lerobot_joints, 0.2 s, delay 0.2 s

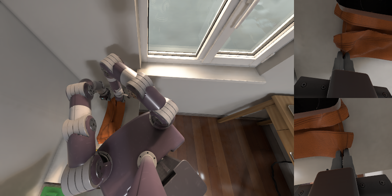R joints -14 61 12 97 0 11 -31, 431 -96 67, -1 0 -100, 71 -70 -1, 7. L joints -22 79 -4 70 -1 35 -112, 525 1 67, -1 1 -100, -71 70 1, 5. Torso joints 836. Base. Camera -6 -39 891, 35 -27 -90, -61 -79 0
{"right_j1.pos": -14.2, "right_j2.pos": 60.5, "right_j3.pos": 12.1, "right_j4.pos": 96.9, "right_j5.pos": -0.2, "right_j6.pos": 11.1, "right_j7.pos": -31.1, "right_grip.pos": 7, "left_j1.pos": -22.2, "left_j2.pos": 79.4, "left_j3.pos": -4.0, "left_j4.pos": 70.1, "left_j5.pos": -0.5, "left_j6.pos": 34.9, "left_j7.pos": -112.0, "left_grip.pos": 5, "t1.pos": 835.9, "forward.pos": 0.0, "left.pos": 0.0, "turn_left.pos": 0.0}

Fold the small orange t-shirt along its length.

{"right_j1.pos": -16.8, "right_j2.pos": 54.3, "right_j3.pos": 12.5, "right_j4.pos": 102.1, "right_j5.pos": 0.1, "right_j6.pos": 11.8, "right_j7.pos": -28.8, "right_grip.pos": 6, "left_j1.pos": -21.3, "left_j2.pos": 71.2, "left_j3.pos": -2.2, "left_j4.pos": 79.0, "left_j5.pos": -0.6, "left_j6.pos": 32.6, "left_j7.pos": -112.8, "left_grip.pos": 0, "t1.pos": 835.9, "forward.pos": 0.0, "left.pos": 0.1, "turn_left.pos": 0.0}
